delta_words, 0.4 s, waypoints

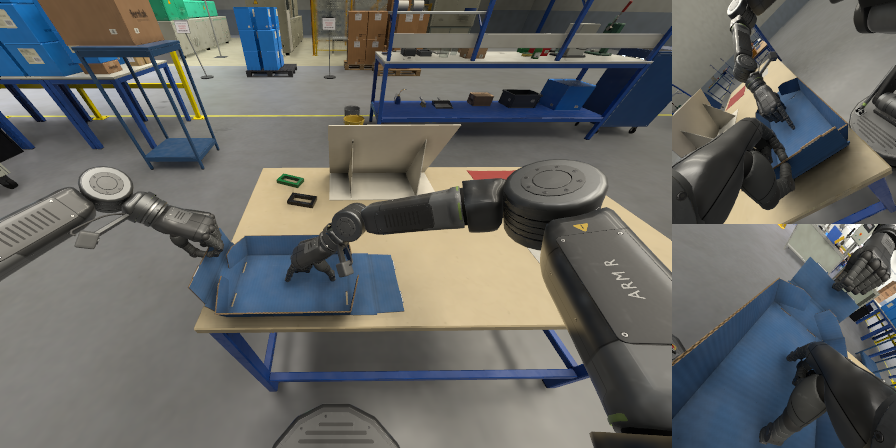R -70 519 327, 0 100 1, -100 0 -1, 73, tips 14 -14 121, 15 105 124, 6 44 74, -10 40 66, -21 39 59. L -288 421 325, 14 99 1, -99 14 -1, 0, tips 17 -33 107, 20 -47 106, 6 -45 62, -10 -43 56, -22 -42 51. Base. Head 0 39. Camera 531, 0 70 72, 100 0 0

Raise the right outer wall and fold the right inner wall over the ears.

R right 3 down 15 near 2 tipright 1 close 15t498507501i501485504m500500500r500500500l500499500 L right 22 down 2 tipnear 1 tipleft 9t501494495i503511492m500501500r500500500l500500500 B500500500
